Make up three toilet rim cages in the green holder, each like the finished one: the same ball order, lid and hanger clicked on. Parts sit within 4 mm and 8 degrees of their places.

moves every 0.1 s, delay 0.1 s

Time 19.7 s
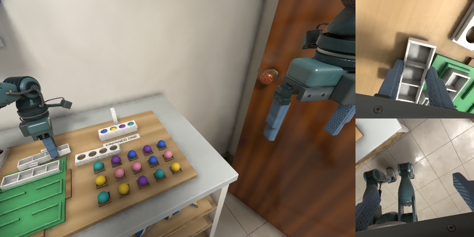C535 R558551311500600500599500511110e623519280 L403604349508598484559483421035e392535284

L502480494501501500500e494486491
L504480486502502501500
L508484473503504502500
L512490461505506502500
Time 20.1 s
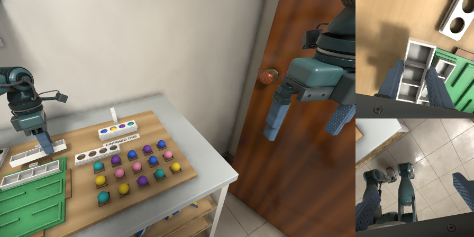C535 R558550311500600500599500511110e623519280 L405596342506599487557486419035e386529277

L515496454506507502500
L515501452505506502500
L514506455505506502500
L513509460505506502500
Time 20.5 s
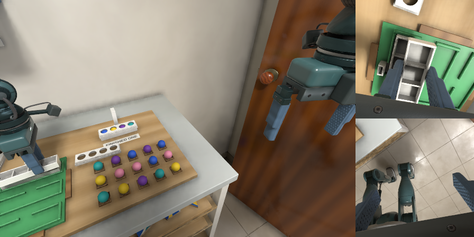C535 R558550311500600500599500511110e623519280 L411596322501600496549496413035e375528259

L509511473503504501500
L505511485501502500500
L502508494500501500500
Le501497501
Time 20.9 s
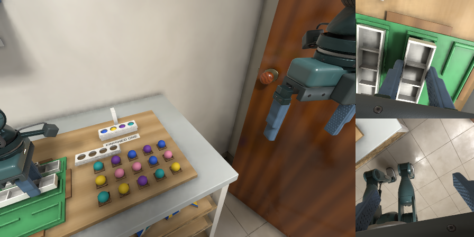C535 R558550311500600500599500511110e623519280 L414600314500600500545500411035e373531253

hold
hold
L500504500
L500508500500500499500
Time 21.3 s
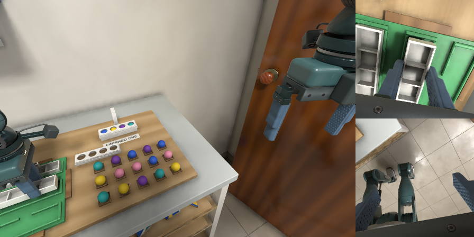C535 R558550311500600500599500511110e623519280 L414601314500600499545499411035e373530253

L500508500
L500507500
L500506500
L500505501500500500512
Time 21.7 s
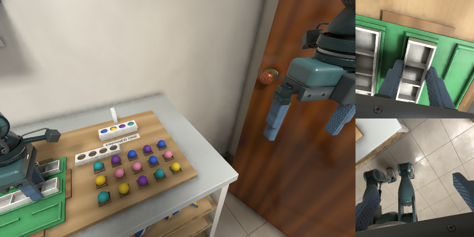C535 R558550311500600500599500511110e623519280 L414603314501600500545499411035e373531253

hold
L500502500
hold
hold
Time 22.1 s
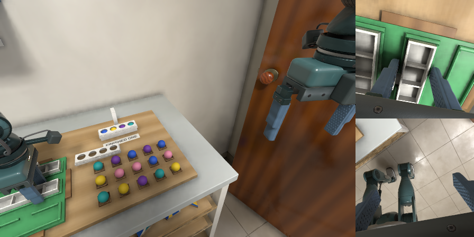C535 R558550311500600500599500511110e623519280 L414605314501600499545499411047e373532254

hold
L500492500
L497485498500500500509
L487483491
L474485483
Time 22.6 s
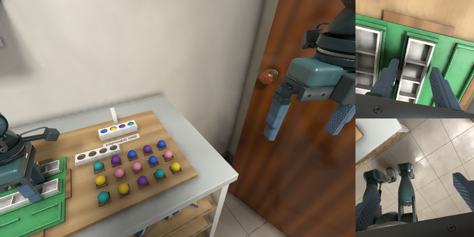C535 R558550311500600500599500511110e623519280 L412600313501600499545499411052e372531250

L464488476500501500500
L457491472
L455495470
L455497470
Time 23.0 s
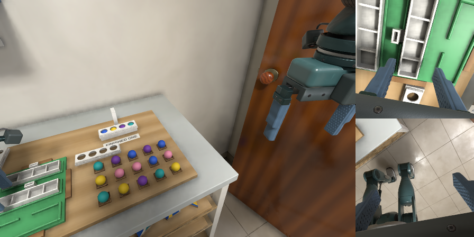C535 R558550311500600500599500511110e623519280 L393595301501600500544499410056e368539230

L454498470500501501500
L453498469
L454499470499501501500e506520468
L454501470e507519474
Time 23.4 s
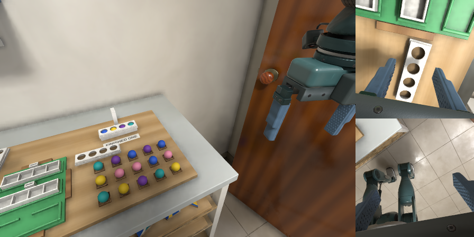C535 R558550311500600500599500511110e623519280 L376594289501600500543500410056e370548213

L455503471499501500500e508518475
L455503471500501500500
L458505472
L462506475
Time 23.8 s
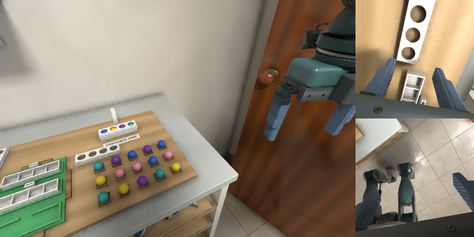C535 R558551311500600500599500511110e623519280 L356595276501600500542500409056e373554203

L472507482499501501500
L483507489
L492505495
hold
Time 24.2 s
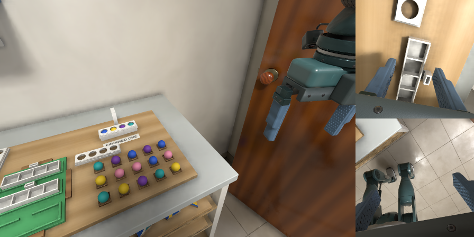C535 R558551311500600500599500511110e623519280 L345598269501600499541499409056e374555201

hold
hold
hold
L500503501e501505500
L500507501e501505500
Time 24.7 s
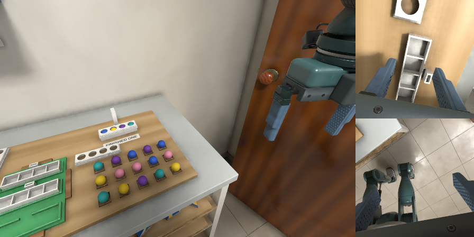C535 R558551311500600500599500511110e623519280 L345599269500600499541499409056e374556201

L500512500501500501500
L501515499
L501513500
L500509501
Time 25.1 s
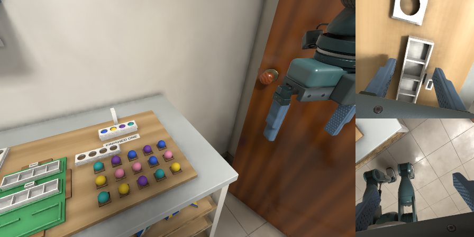C535 R558551311500600500599500511110e623519280 L345604269499600500541500409056e375556200

hold
hold
L500500500500500500477
hold
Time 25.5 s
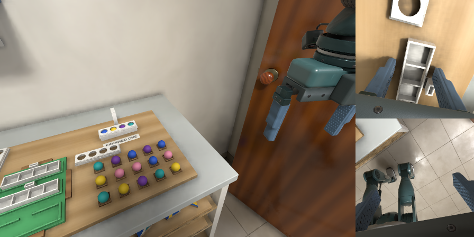C535 R558551311500600500599500511110e623519280 L345606269499600500541500409055e375556200

L500501500
hold
hold
hold
L501493500500501500500
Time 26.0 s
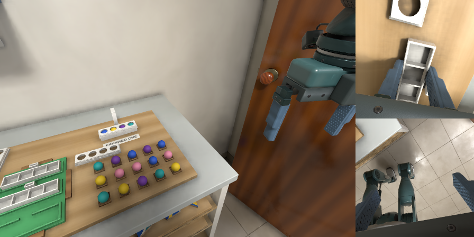C535 R558551311500600500599500511110e623519280 L345606269499600500541500409035e375556200

L503486501500505500500
L511483504500514500500
L518484507500524500500e499500502
L522487508499530500500e499500502
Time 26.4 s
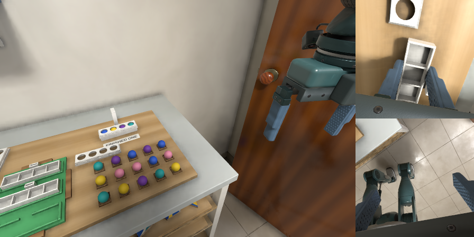C535 R558551311500600500599500511110e623519280 L348600271499600500527501404035e375556200

L524490508500533500500e499499503
L524493508500533500500e499498502
L525495508500533500500e498497505
L525496509499533499500e497497506
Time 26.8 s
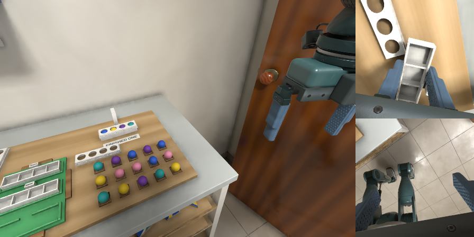C535 R558551311500600500599500511110e623519280 L359596274499600500478500402035e374555202

L524496509500533499500
L524497509500533500500
L524497508500533500500
L524498509500533500500
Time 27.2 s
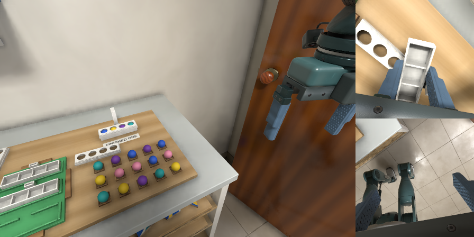C535 R558550311500600500599500511110e623519280 L371594278500600500428500431035e373552204

L524499509500533500500e497497509
L524499509500533500500e497499511
L524499508500532500500
L525500508500533500500
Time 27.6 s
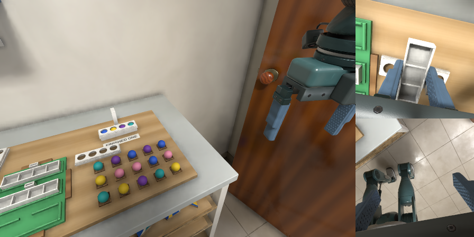C535 R558551311500600500599500511110e623519280 L381594282499600500405499469035e371551209

L525500509500533499500
L524500509500533499500
L524501509500533500500
L525502508500533500500
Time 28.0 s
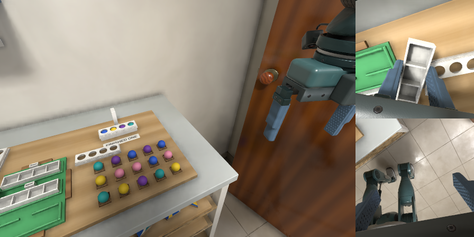C535 R558551311500600500599500511110e623519280 L391595285500600500402500519035e369547215

L525503508500534500500
L524503509500533500500
L524504509500533500500
L523506508500531500500
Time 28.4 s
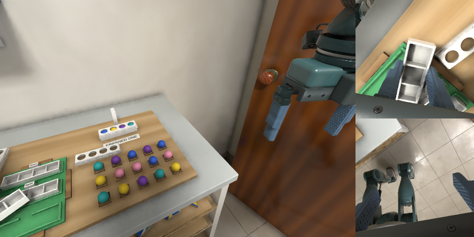C535 R558551311500600500599500511110e623519280 L404596290499600500428500570035e368542224

L520507507500527500500
L515508505500520499500
L509509503500512499500
L504506502500506500500
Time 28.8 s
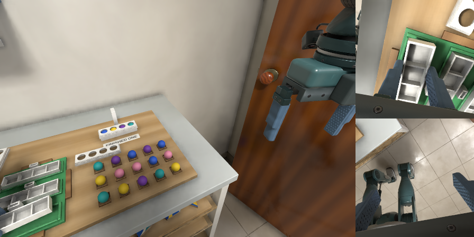C535 R558551311500600500599500511110e623519280 L410599292500600500452500588035e368540230

hold
hold
hold
L500503499
L499507499501500500500
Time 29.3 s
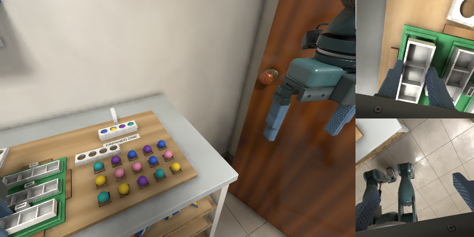C535 R558551311500600500599500511110e623519280 L411600292500600500455500589035e368540231

L499508499
L500508500
L500506500
L500504500500500500512
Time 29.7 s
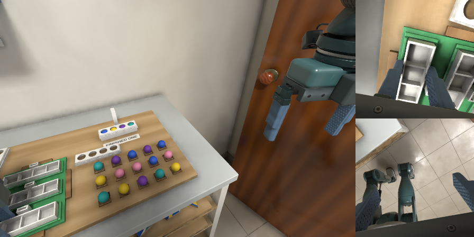C535 R558551311500600500599500511110e623519280 L411604292500600500455500589035e368540230

hold
hold
hold
L500502500
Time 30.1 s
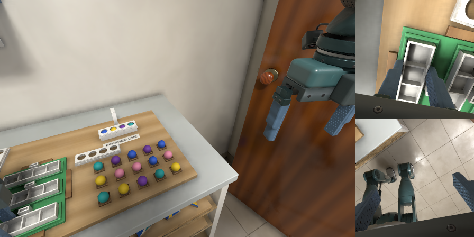C535 R558551311500600500599500511110e623519280 L411604292500600500455500589041e368540230

hold
hold
hold
L500493500
L501486502500500500494
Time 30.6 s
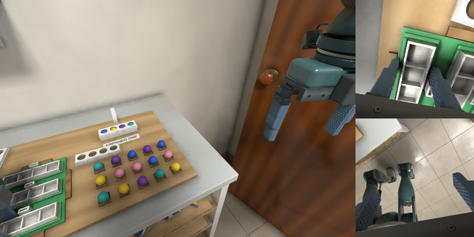C535 R558551311500600500599500511110e623519280 L411604292500600500455500589047e368540230

L508484512e502488516
L517485523e504479533
L524488533e509477547
L529492539
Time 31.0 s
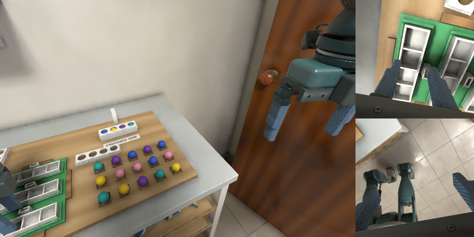C535 R558551311500600500599500511110e623519280 L416598299499600500455500589041e370533243

L532495541
L532498542
L531500543
L531501542e529491545
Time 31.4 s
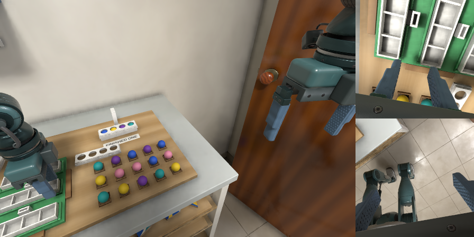C535 R558551311500600500599500511110e623519280 L429596317499600500455500589041e380527267

L529502538
L525504535
L518506525
L511506515
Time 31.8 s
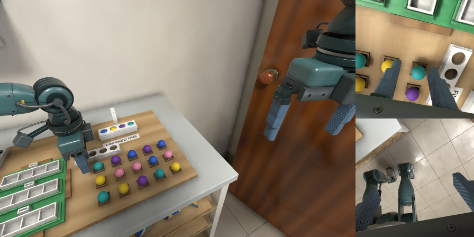C535 R558550311500600500599500511110e623519280 L441597333499600500455500589041e391526281

L505504507
hold
hold
hold
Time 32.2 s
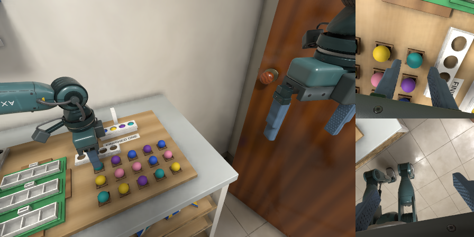C535 R558550311500600500599500511110e623519280 L443599336500600500455500589041e393526283

hold
L499506499
L498513498
L498516499499500499500
L499514500
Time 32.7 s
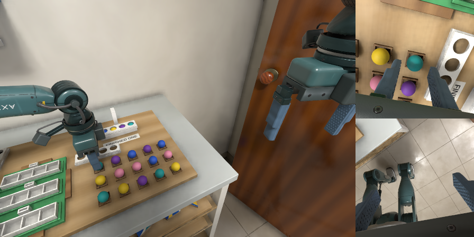C535 R558550311500600500599500511110e623519280 L443602335500600500455500589041e392528283

L500509500
hold
hold
L500500500500500500483
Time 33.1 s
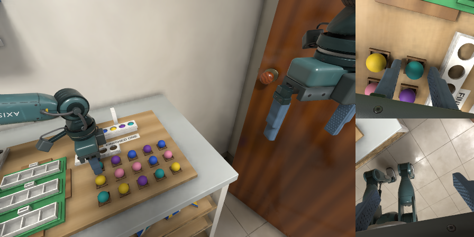C535 R558550311500600500599500511110e623519280 L443605335501600499455501589041e392530283

hold
hold
hold
hold
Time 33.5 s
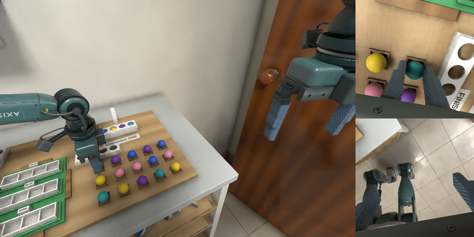C535 R558550311500600500599500511110e623519280 L443606335501600499455501589026e392530283

hold
L499494500
L495488500
L483486498
L470487497
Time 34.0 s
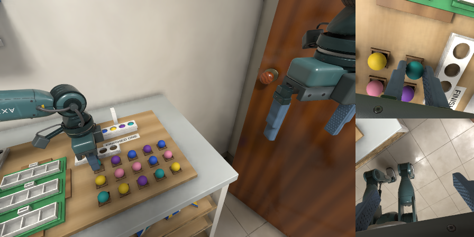C535 R558550311500600500599500511110e623519280 L439601335501600499455501589026e390528281

L459489497e481495477
L453490497
L453493496500499501500
L458497496
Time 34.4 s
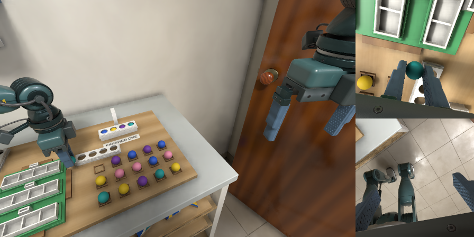C535 R558551311500600500599500511110e623519280 L420598334501600500454501589026e382528271

L468500498
L480503499
L491503499
hold
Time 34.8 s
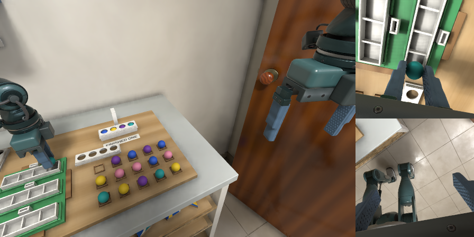C535 R558551311500600500599500511110e623519280 L410598333500600500454500589026e379529266

hold
L501503500
L500507500
L500508500500501500500
L500507500501501500508
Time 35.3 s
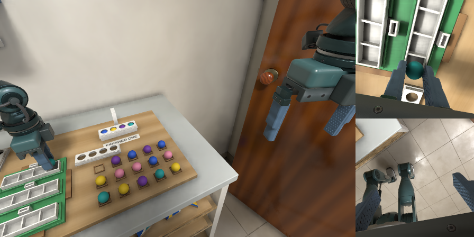C535 R558551311500600500599500511110e623519280 L410600333500600499454501589026e379530266

hold
L500502500
hold
hold
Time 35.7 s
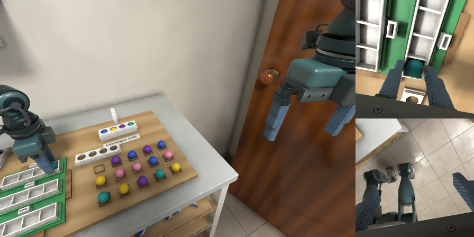C535 R558551311500600500599500511110e623519280 L411602333500600500455500589034e379531266

hold
L502494500
L506489502500500500507
L518488506
